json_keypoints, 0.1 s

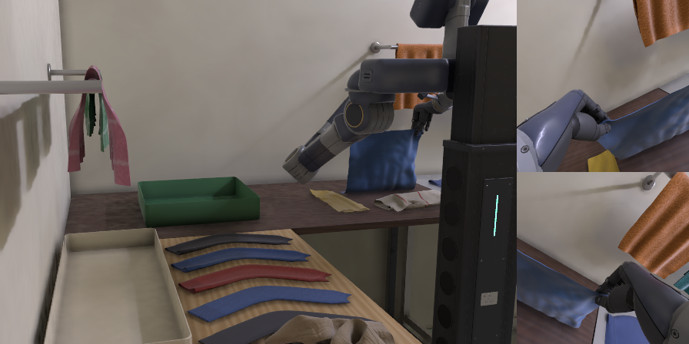R 524 -190 225, 34 12 -93, 94 0 34, 0, tips 14 39 125, 21 50 125, 3 51 125, -13 47 121, -28 49 110. L 524 28 227, 33 -26 -91, -94 0 -34, 0, tips 15 -38 126, 21 -52 126, 4 -50 126, -12 -47 122, -28 -49 110. Base. Camera -1286 880 468, 95 -26 -19, -26 -96 0
{"right": {"points": [483.1, -205.2, 336.6, 514.2, -190.4, 221.2, 533.0, -190.4, 228.0], "thumb": [14.2, 38.7, 125.3], "index": [21.4, 50.0, 125.4], "middle": [3.3, 51.2, 125.5], "ring": [-12.6, 46.7, 121.4], "little": [-27.7, 48.7, 109.7]}, "left": {"points": [485.0, 59.8, 335.6, 514.8, 28.0, 223.4, 533.6, 28.1, 230.1], "thumb": [15.1, -38.1, 125.5], "index": [20.9, -51.9, 126.1], "middle": [4.1, -50.5, 125.9], "ring": [-12.1, -47.2, 121.7], "little": [-27.8, -49.2, 109.5]}, "base": [0.0, 0.0, 0.000]}

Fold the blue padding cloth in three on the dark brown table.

{"right": {"points": [471.0, -204.9, 325.4, 501.7, -190.1, 209.9, 520.6, -190.2, 216.7], "thumb": [16.5, 61.1, 116.5], "index": [20.0, 39.5, 121.0], "middle": [3.9, 46.5, 123.3], "little": [-27.8, 48.7, 109.7]}, "left": {"points": [473.0, 59.9, 324.6, 502.5, 28.2, 212.2, 521.3, 28.3, 218.9], "thumb": [16.8, -60.5, 116.9], "index": [19.7, -38.1, 121.1], "middle": [4.7, -44.6, 122.8], "ring": [-12.1, -47.7, 121.6], "little": [-27.7, -49.1, 109.5]}, "base": [-0.1, 0.0, 0.000]}
